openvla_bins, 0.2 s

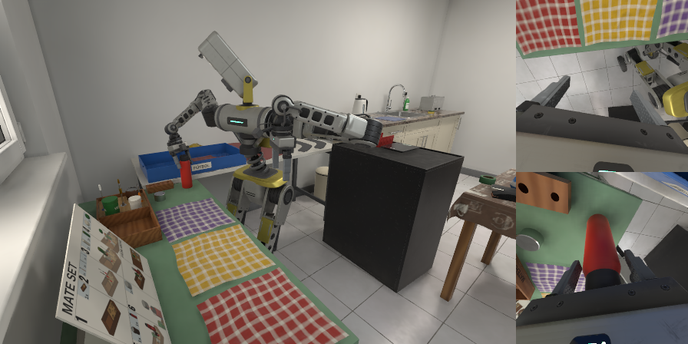R -413 -43 1416, 31 94 18, 47 -31 83, 78. L 74 -5 826, 1 94 35, -21 -34 92, 110. Base. Camera 592, -1 -94 -35

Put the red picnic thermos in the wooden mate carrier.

128 128 128 128 128 128 163 128 128 128 128 128 128 255 128 128 128
